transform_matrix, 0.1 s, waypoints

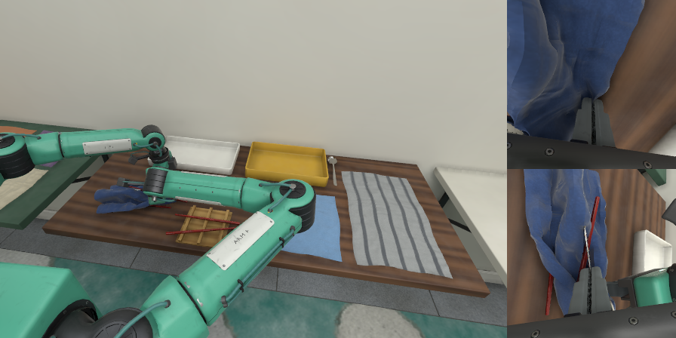R 599 -53 72, 58 44 -68, 67 21 71, 2. L 686 -77 15, 0 -14 -99, 99 15 -2, 2. Base. Camera -41 -431 698, 78 4 -62, 8 -100 4
right matrix: -0.459 0.672 0.581 0.599 0.872 0.215 0.440 -0.053 0.171 0.709 -0.685 0.072; gripper: 0.002
left matrix: -0.151 0.988 -0.003 0.686 0.978 0.149 -0.143 -0.077 -0.141 -0.025 -0.990 0.015; gripper: 0.002
base: 0.000 0.000 0.000

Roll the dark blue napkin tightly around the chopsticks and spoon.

right matrix: -0.460 0.670 0.583 0.595 0.872 0.215 0.440 -0.053 0.170 0.711 -0.683 0.075; gripper: 0.000
left matrix: -0.146 0.989 -0.004 0.686 0.979 0.144 -0.145 -0.077 -0.143 -0.025 -0.989 0.014; gripper: 0.000
base: 0.000 0.001 0.000
